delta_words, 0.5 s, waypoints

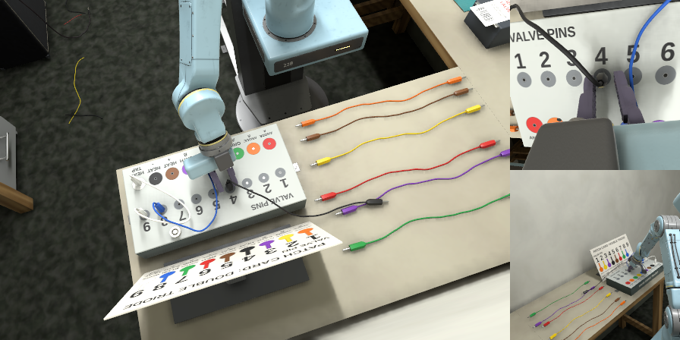R -99 697 295, 23 85 -48, -91 1 -42, 23. Camera 780, -6 91 42, 100 7 0

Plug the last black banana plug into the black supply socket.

R left 5 up 32 away 16 cw 1 tipright 1 open 1
